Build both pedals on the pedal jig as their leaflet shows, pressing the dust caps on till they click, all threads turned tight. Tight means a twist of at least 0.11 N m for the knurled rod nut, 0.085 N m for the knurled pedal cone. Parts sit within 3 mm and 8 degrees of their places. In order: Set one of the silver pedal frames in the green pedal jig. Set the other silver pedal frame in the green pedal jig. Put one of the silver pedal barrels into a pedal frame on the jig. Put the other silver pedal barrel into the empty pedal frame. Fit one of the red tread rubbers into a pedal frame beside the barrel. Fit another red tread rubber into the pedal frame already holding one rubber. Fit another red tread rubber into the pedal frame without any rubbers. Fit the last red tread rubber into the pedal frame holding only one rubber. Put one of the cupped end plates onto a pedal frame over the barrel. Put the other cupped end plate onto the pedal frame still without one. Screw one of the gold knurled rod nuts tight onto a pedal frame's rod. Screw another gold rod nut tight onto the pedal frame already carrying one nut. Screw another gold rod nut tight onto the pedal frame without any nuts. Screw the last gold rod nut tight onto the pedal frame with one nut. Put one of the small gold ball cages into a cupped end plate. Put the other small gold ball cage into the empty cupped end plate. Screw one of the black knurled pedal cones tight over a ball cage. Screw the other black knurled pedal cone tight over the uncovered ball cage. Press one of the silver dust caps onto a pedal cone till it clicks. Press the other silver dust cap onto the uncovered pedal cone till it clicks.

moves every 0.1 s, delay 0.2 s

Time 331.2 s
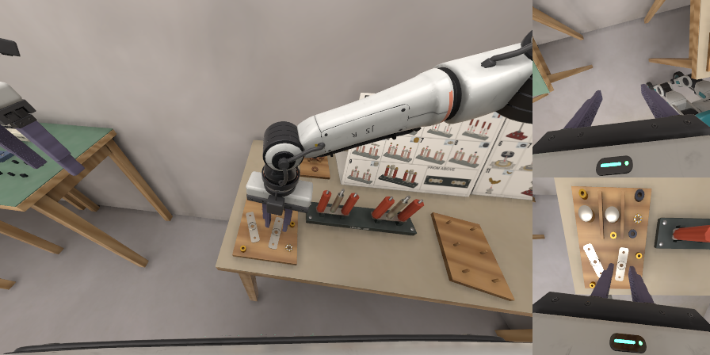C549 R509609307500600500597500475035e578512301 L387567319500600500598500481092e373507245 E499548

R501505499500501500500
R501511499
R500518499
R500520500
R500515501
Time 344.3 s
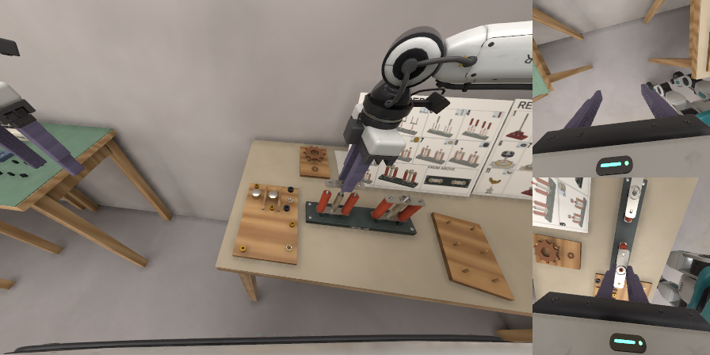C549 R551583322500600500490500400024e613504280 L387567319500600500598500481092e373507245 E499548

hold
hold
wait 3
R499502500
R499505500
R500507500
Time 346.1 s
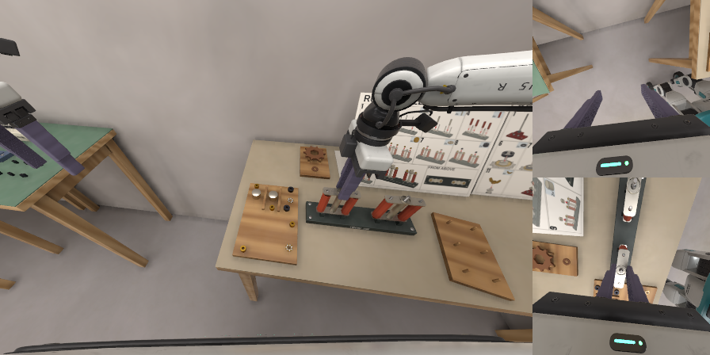C549 R552592322500600500487500401024e613507282 L387567319500600500598500481092e373507245 E499548

R500504500
R500504500
R500503500
R500502500
hold
hold
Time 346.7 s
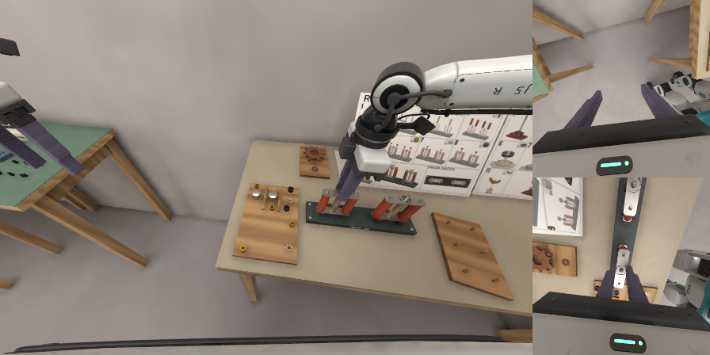C549 R552593322500600500487500401024e613508282 L387567319500600500598500481092e373507245 E499548

R500501500500500500510
R500501500500500500508
hold
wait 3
R500493500
R500481500500499500500
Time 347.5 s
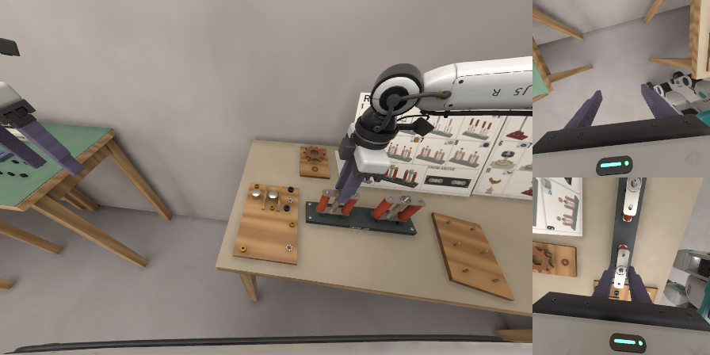C549 R552594322500600500487500401032e613508282 L387567319500600500598500481092e373507245 E499548

R495476499500489500500
R488479496500472500500e493491502
R477491493500459500500e487494509
R465507490500453500500e479501518
R459522488500450500500e475508523
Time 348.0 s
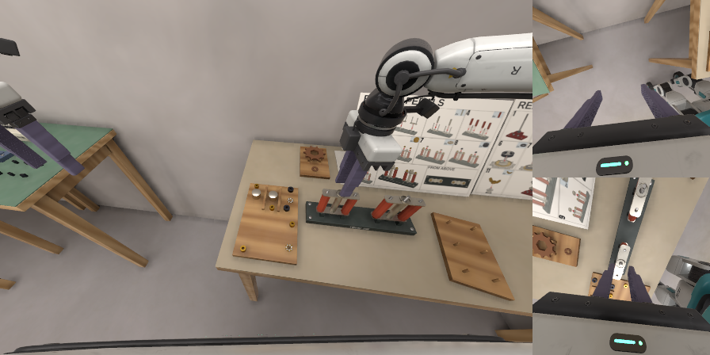C549 R548584321500600500516500401032e610504283 L387567319500600500598500481092e373507245 E499548

R457531487500449500500e470514526
R460535488500449500500e470517525
R466536490500450500500e472520522
R476533493500460501500e478520516
R488526496500478501500
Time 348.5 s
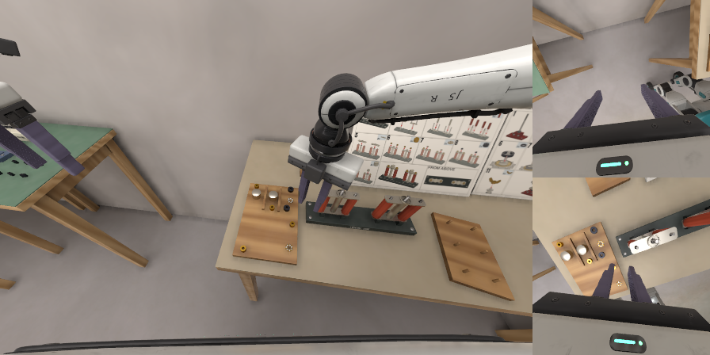C549 R528597314501600500586500449032e597510294 L387567319500600500598500481092e373507245 E499548

R496517498500491500500
R499509500
hold
hold
hold
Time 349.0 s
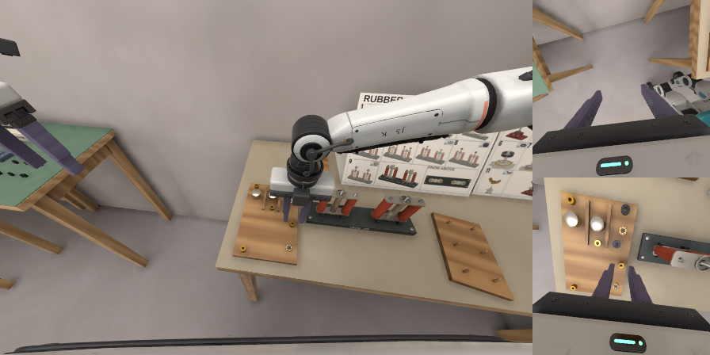C549 R521609312501600500599499488032e590517299 L387567319500600500598500481092e373507245 E499548

hold
R501504500
R501509500
R500514500
R500516500
R500513500
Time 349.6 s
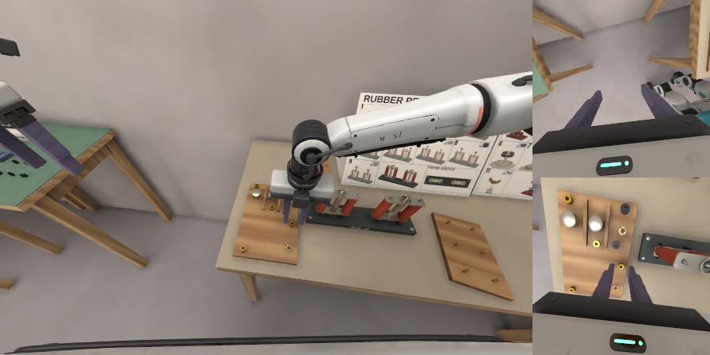C549 R521612312500600500599500488032e590518299 L387567319500600500598500481092e373507245 E499548

R500508500
hold
R500501500
hold
hold
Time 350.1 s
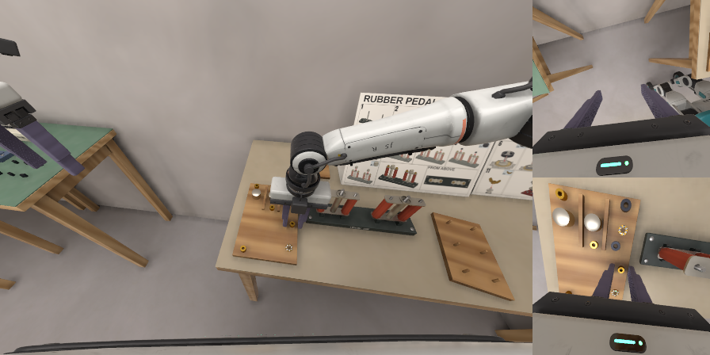C549 R521617312500600500599500488032e589521300 L387567319500600500598500481092e373507245 E499548

R500500500500500500468
hold
hold
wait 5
R500495500
R501487500
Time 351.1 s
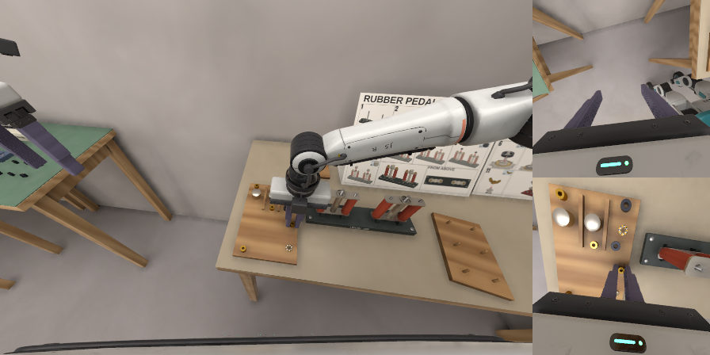C549 R521617312500600500599500488014e589521300 L387567319500600500598500481092e373507245 E499548

R503477501500494500500
R506467503500484500500
R513460506499478500500e517480488
R521456510499475500500
R526456513500473500500
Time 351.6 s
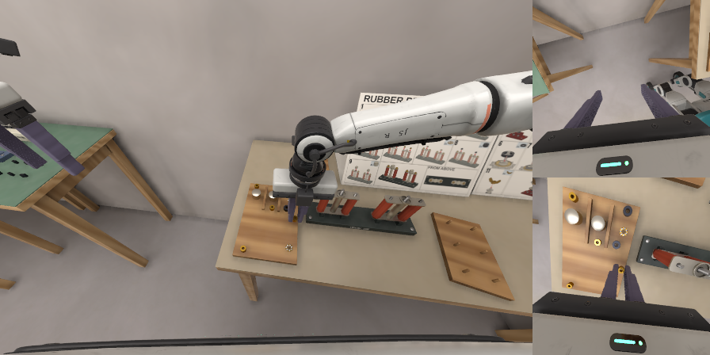C549 R523607313500600501600500499014e593516298 L387567319500600500598500481092e373507245 E499548

R529459514500473499500
R529465514500473499500
R525473513500473499500
R519484510500478499500
R512496506500487499500
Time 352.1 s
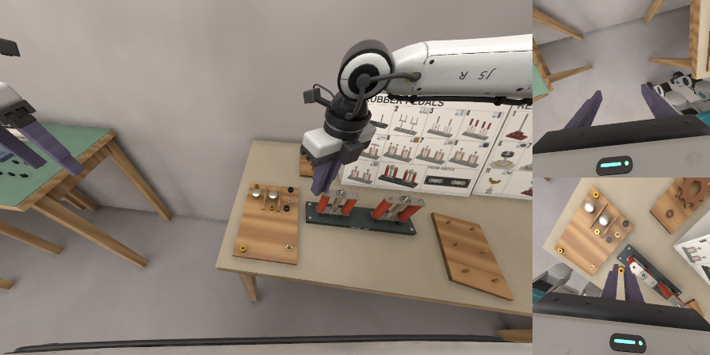C549 R537584320500600500588500548014e605510289 L387568319500600500598500481092e373507245 E499548

R506503503500494500500
R502504501
R501503500500499500500e498497500
R500502500
hold
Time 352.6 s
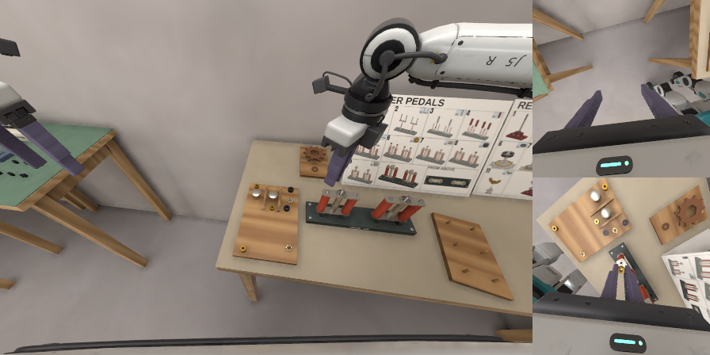C549 R543581323500600500574500567014e609510287 L387568319500600500598500481092e373507245 E499548

hold
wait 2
R500506500500496500500
R500512500500492500500
R500514500500490500500
R500514500500491500500
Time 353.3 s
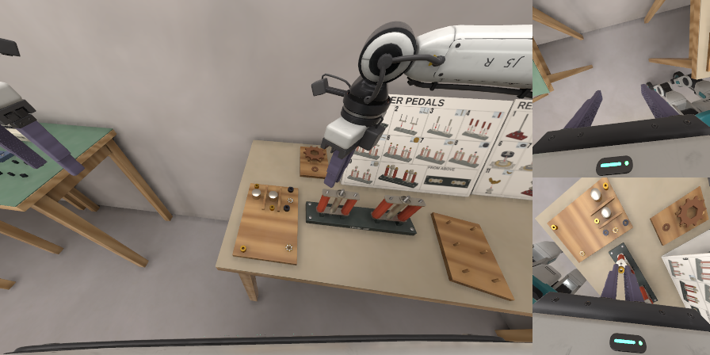C549 R543583323500600500572500569014e609510287 L387567319500600500598500481092e373507245 E499548

R500511500501495500500
R500509500501498500500
R500507500
R500505500
R500503500
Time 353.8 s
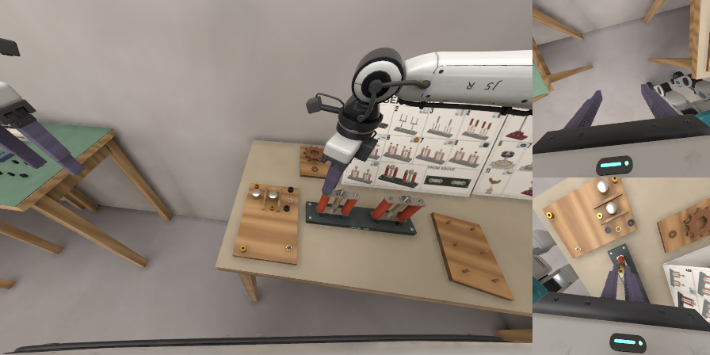C549 R543590323500600501563499578014e609514288 L387567319500600500598500481092e373507245 E499548

hold
hold
R500503500499517500500
R500503500500535500500
R500503500500547500500e499494499
R500503500500554500500
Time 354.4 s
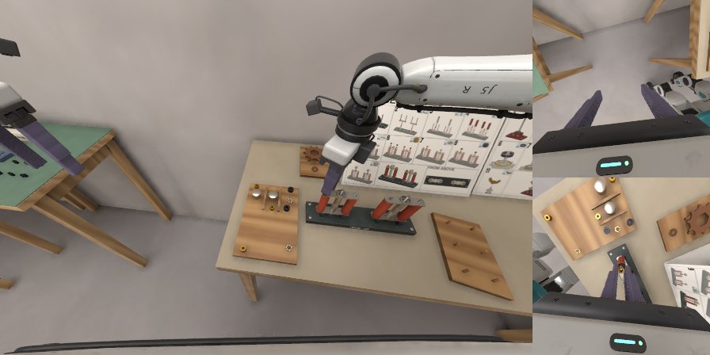C549 R543590323500600501571500571014e609514288 L387568319500600500598500481092e373507246 E499548

R500503500500557500500
R500503500500557501500e498494499
R500503500500557501500
R500503500500557500500
R500503500500558500500e497494500
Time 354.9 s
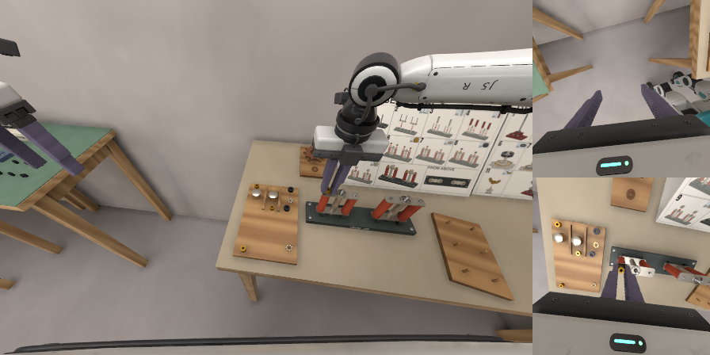C549 R543590323501600501598499479014e608511288 L387567319500600500598500481092e373507246 E499548

R500503500500558501500
R500503500500557501500e499493498
R500503500500557501500
R500503500500558500500
R500503500500558500500e496492499
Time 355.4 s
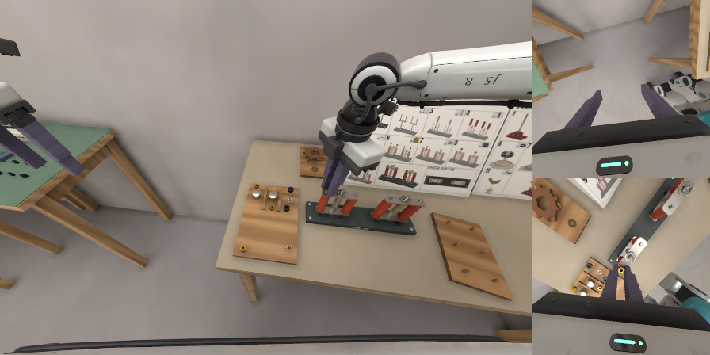C549 R543590323500600500527500404014e607507287 L387567319500600500598500481092e373507246 E499548

R500503501500557500500
R500503500500557500500
R500503500500558500500e496490498
R500503500500558500500
R500503501500557500500
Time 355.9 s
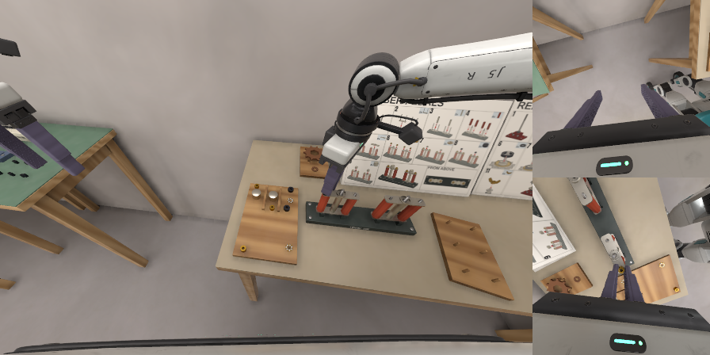C549 R543591323500600500427500432014e605503287 L387568319500600500598500481092e373507246 E499548

R500503501500557500500
R500503500501558500500e499497499
R501503500501558500500
R501503501500557500500e499498499
R500503501500557500500e499501501
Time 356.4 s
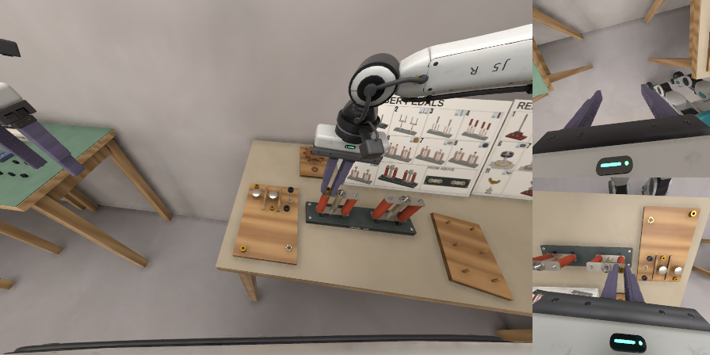C549 R543591323500600500406500534014e603499286 L387568319500600500598500481092e373507246 E499548

R500503500500558500500
R500503500500557500500
R501502500500550500500
R501502500500541500500
R501502500500524500500
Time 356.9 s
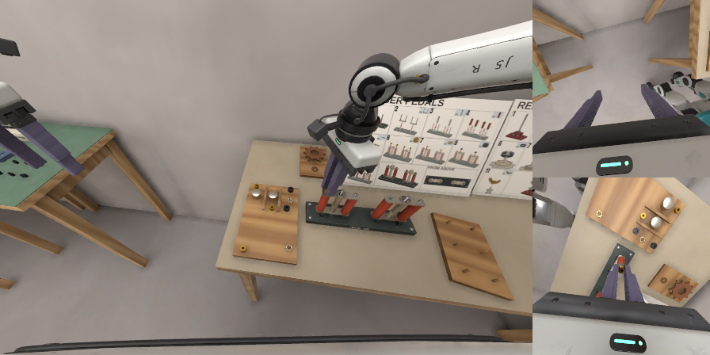C549 R543591323500600501496499600014e601496285 L387567319500600500598500481092e373507246 E499548

R500502500500508500500
hold
hold
R501501500500500500510
R501500500500500500509
hold
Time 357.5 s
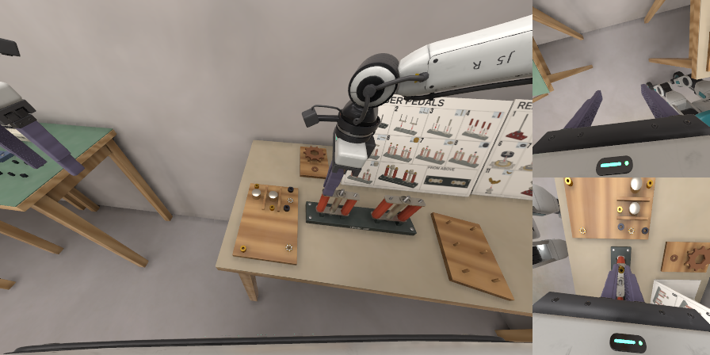C549 R543591323500600501525499597014e601494284 L387567319500600500598500481092e373507245 E499548

R500500500500498500500
R500499500500483500500
R500499500500467500500
R500500500500455500500e505508502
R500500500500447500500
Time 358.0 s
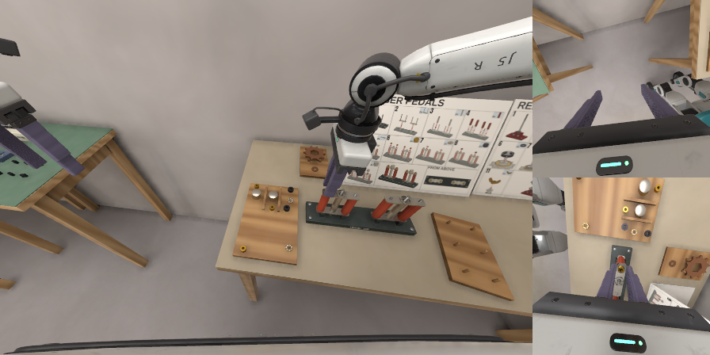C549 R543590323500600501506499600023e601495284 L387567319500600500598500481092e373507245 E499548

R500500500500444500500
R500500500500443500500
R500500500500443500500e503508502
R500500500500444500500
R500500500500444500500
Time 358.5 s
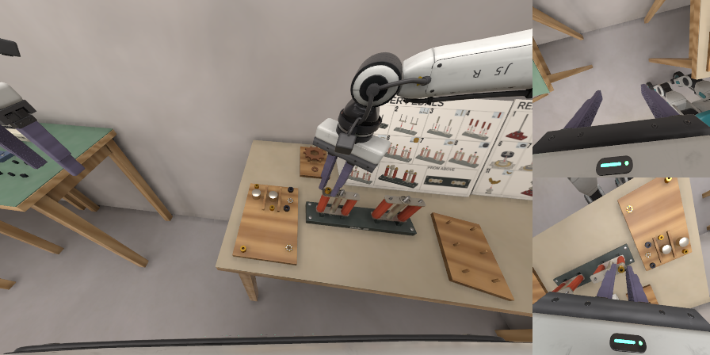C549 R543590323499600500412499548023e605502286 L387568319500600500598500481092e373507245 E499548

R500500500500443500500
R500500500500443500500e501507502
R500500500500443499500
R499500500500443500500
R500500500500444500500
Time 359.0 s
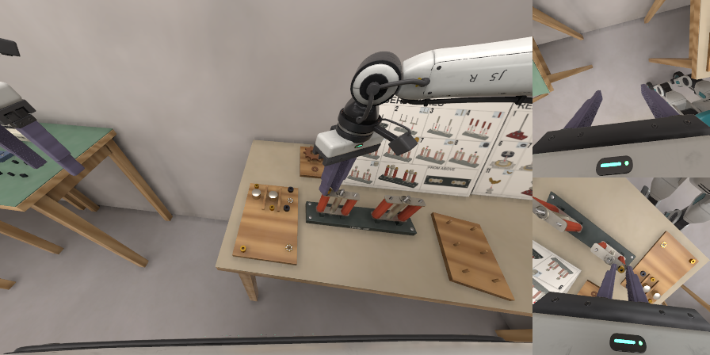C549 R543590323500600500417500444023e607506287 L387567319500600500598500481092e373507245 E499548

R501500500500444500500e502505501
R500500500499443500500
R500500500500443500500
R500501500500444500500e501506501
R500500500500444500500
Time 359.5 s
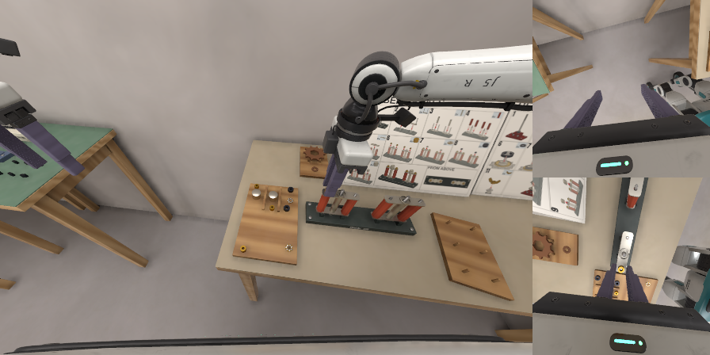C549 R543590323500600499501499400023e608510288 L387568319500600500598500481092e373507245 E499548

R500500500500443500500
R500500500500443500500e501504501
R500500500500444499500
R500501500500444499500
R500501500499443500500
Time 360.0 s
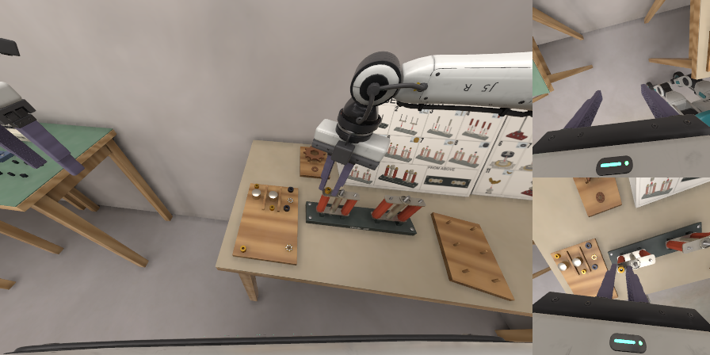C549 R543590323500600500589500455023e609513288 L387567319500600500598500481092e373507245 E499548

R500500500500443500500e501504500
R500500500500445500500
R500499500500451500500
R500500500500460500500
R500501500500476500500
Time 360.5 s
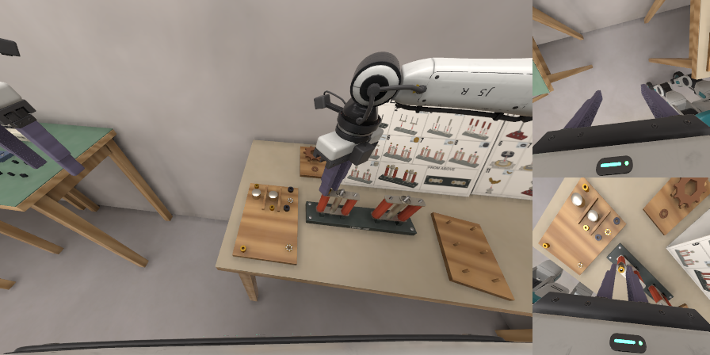C549 R543590323500600500583500556023e609516289 L387567319500600500598500481092e373507245 E499548

R500500500
hold
hold
R500500500500500500477
hold
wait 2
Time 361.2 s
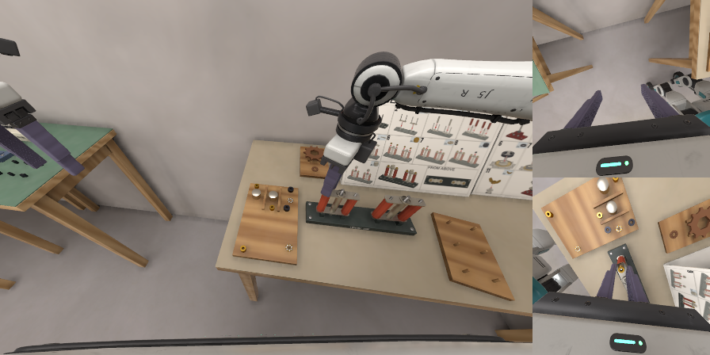C549 R543590323500600500563500578023e610518289 L387567319500600500598500481092e373507245 E499548

hold
hold
R500500500500509500500e498495500
R500501500500526500500
R500502500500540500500
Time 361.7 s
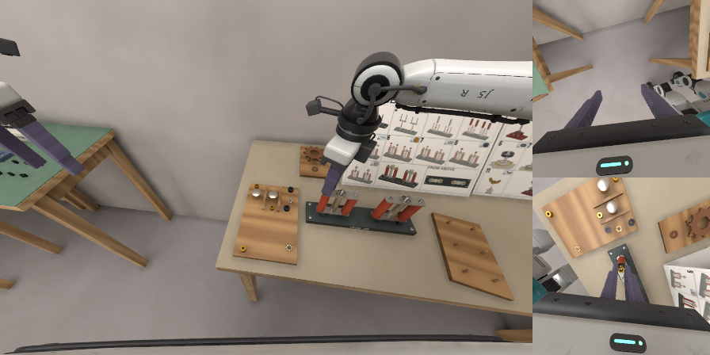C549 R543590323500600500567500574015e610517289 L387567319500600500598500481092e373507245 E499548

R500503500500550500500
R500503500500555500500e498495500
R500503500500556500500
R500503500500557500500
R500503500500557500500e498495500
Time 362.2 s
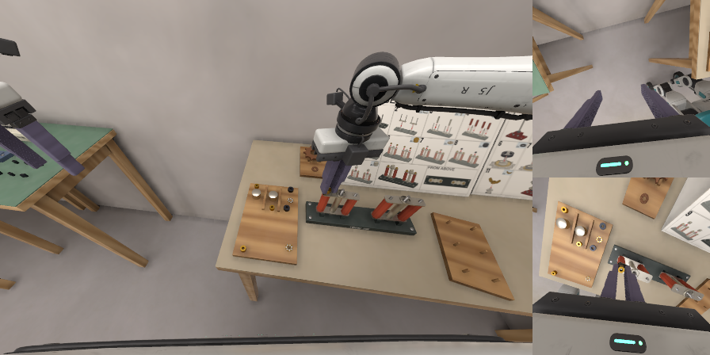C549 R543590323501600501599500490015e609515289 L387567319500600500598500481092e373507246 E499548

R500503500500557500500
R500503500500557501500
R500503500500557501500e499495499
R500503500500556500500
R500503500500556500500
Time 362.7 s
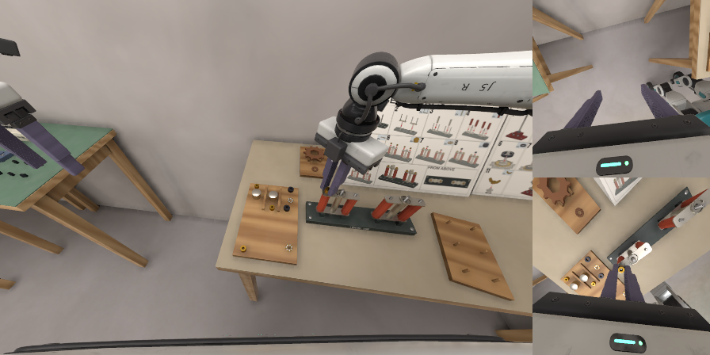C549 R543590323500600500536500407015e608512288 L387567319500600500598500481092e373507246 E499548

R500503500500557500500e500494498
R500503500500557501500
R500503500500557500500
R500503500500557500500e497492499
R500503500500557500500
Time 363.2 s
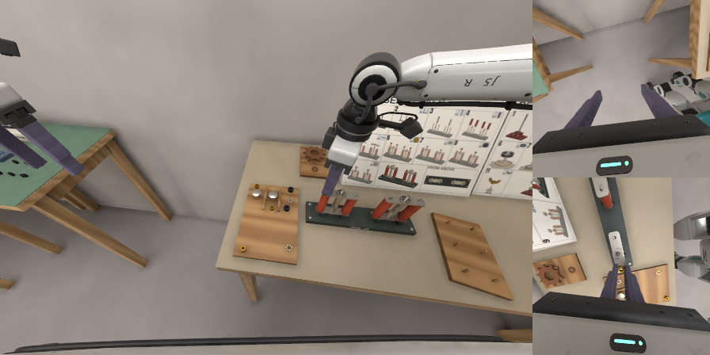C549 R543590323500600500443500418015e607509288 L387568319500600500598500481092e373507246 E499548

R500503500500557500500
R500503500500556500500e497492498
R500503500500556500500
R500503500500557500500
R500503500500557500500
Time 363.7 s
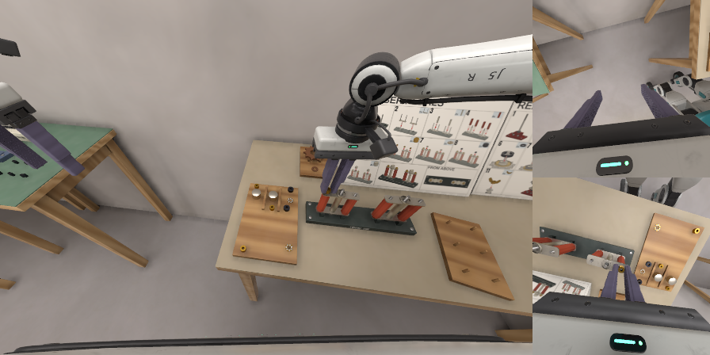C549 R543590323500600500401500513015e606504287 L387567319500600500598500481092e373507246 E499548

R500503500500557500500e496489498
R500503500500557500500
R500503500500556500500
R500503500500552500500
R500503500500546500500e494490497
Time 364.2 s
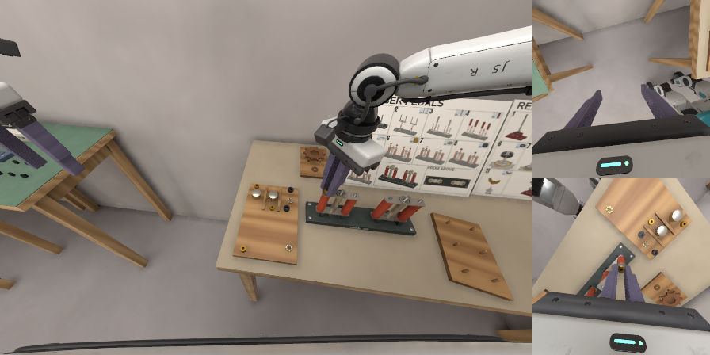C549 R543591323500600500466500594015e604500286 L387568319500600500598500481092e373507246 E499548

R500503500500533500500
R500503500500515500500
hold
hold
R500501500500499500510
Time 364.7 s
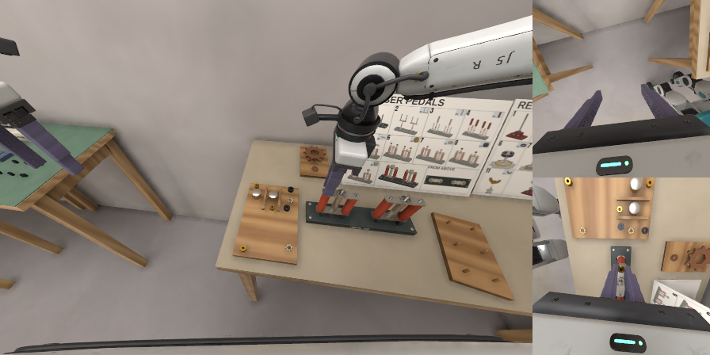C549 R543590323500600500525500597015e601495285 L387567319500600500598500481092e373507246 E499548

R500500500500499500508
hold
R500500500500497500500
R500500500500483500500
R500500500500467500500
R500500500500454500500
R500500500500446500500
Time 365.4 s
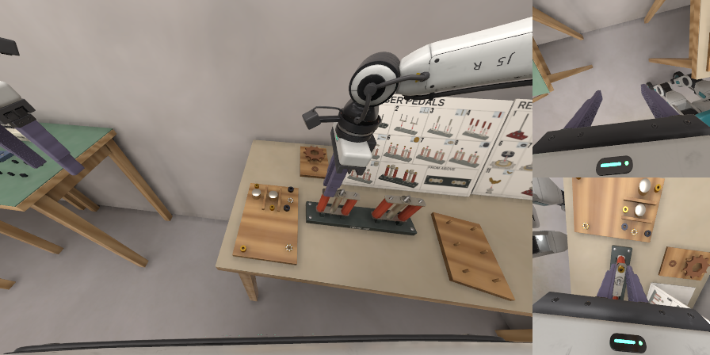C549 R543590323500600500507500600023e602496285 L387567319500600500598500481092e373507245 E499548

R500500500500444500500e505509502
R500500500500444500500
R500500500500443500500
R500500500500443500500
R500501500500444500500e502507502
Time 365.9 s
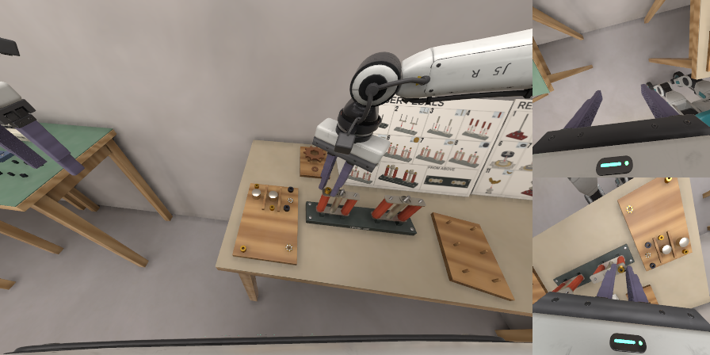C549 R543590323500600500418500557023e605501286 L387567319500600500598500481092e373507245 E499548

R500501500500444500500
R500500500500443500500
R500500500500443500500
R500500500500443500500e501506502
R500500500500443500500
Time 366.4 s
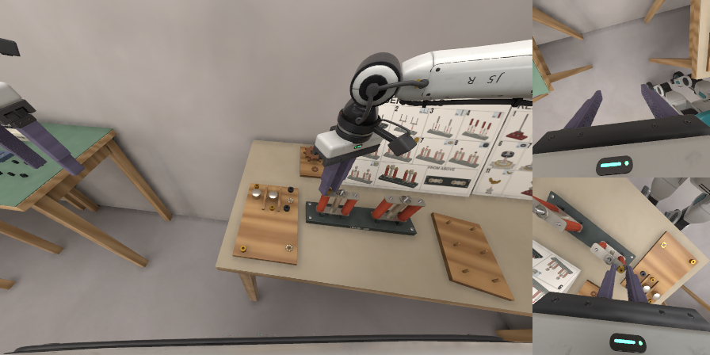C549 R543590323500600500412500453023e607507287 L387567319500600500598500481092e373507245 E499548

R500500500500444500500
R500500500500444500500e501505501
R500500500500443499500
R500500500500443499500
R500501500499443500500
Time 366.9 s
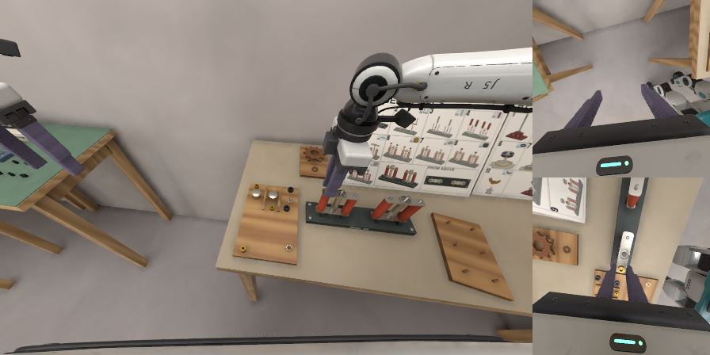C549 R543590323500600500501500400023e608511288 L387568319500600500598500481092e373507245 E499548

R500500500499443500500e501505501
R500500500500444500500
R500500500500444500500
R500500500500443500500e501503500
R500500500500443500500
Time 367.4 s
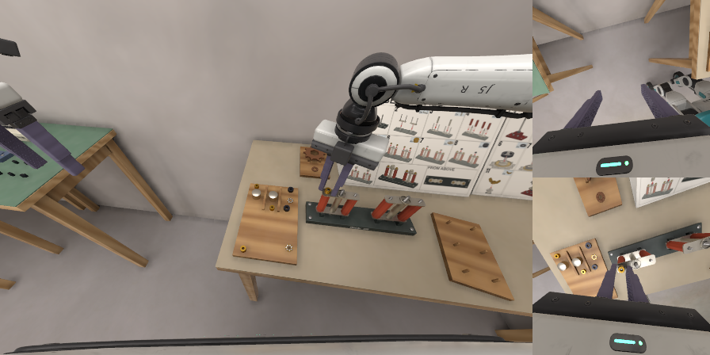C549 R543591323500600500589500455023e609514288 L387568319500600500598500481092e373507245 E499548

R500500500500443500500
R500501500500445500500
R500500500500451499500e500503501
R500500500500460499500
R500500500500477500500
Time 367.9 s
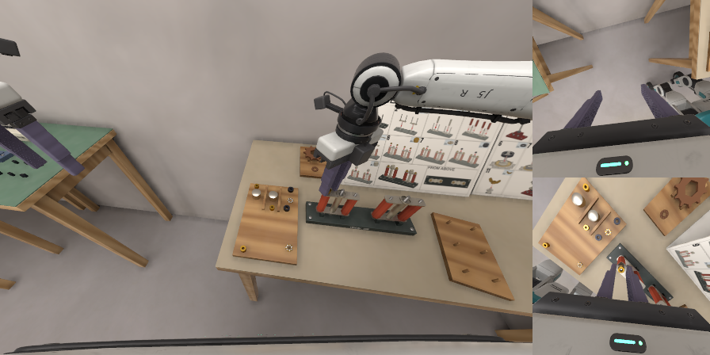C549 R543591323500600500582500557023e610517289 L387567319500600500598500481092e373507245 E499548

R500500500500492500500
hold
hold
R500500500500501500477
hold
R500500500500500500500
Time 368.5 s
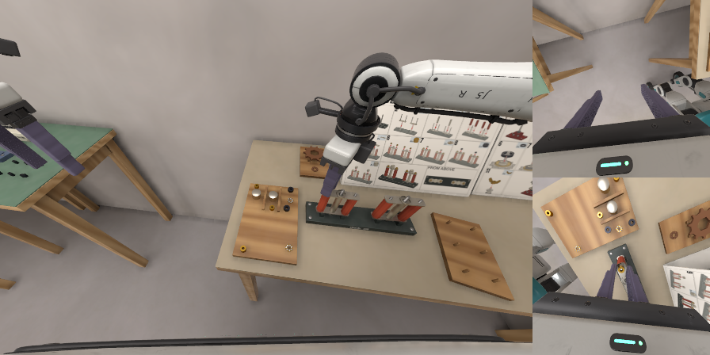C549 R543590323500600501562499579023e610518289 L387568319500600500598500481092e373507245 E499548

hold
hold
hold
R500500500500503500500
R500501500500517500500
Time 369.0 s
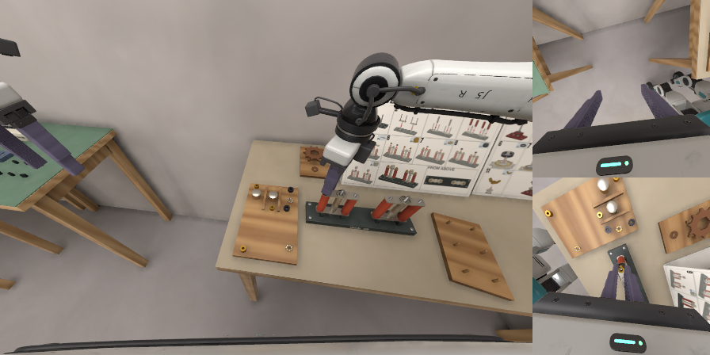C549 R543590323500600501562499578014e610518289 L387568319500600500598500481092e373507245 E499548

R500502500500533500500e500495499
R500502500500546500500
R500503500500553500500
R500503500500556500500
R500503499500557500500e499494499
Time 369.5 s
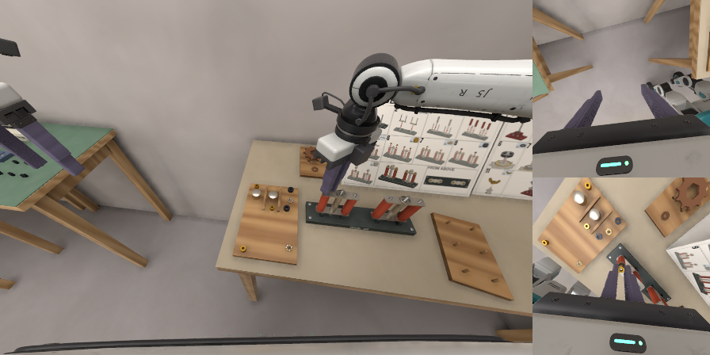C549 R543591323501600501594499533014e609516289 L387568319500600500598500481092e373507246 E499548

R500503499500557501500
R500503500500557501500
R500503500500557500500e498495500
R500503500500557500500
R500503499500557501500
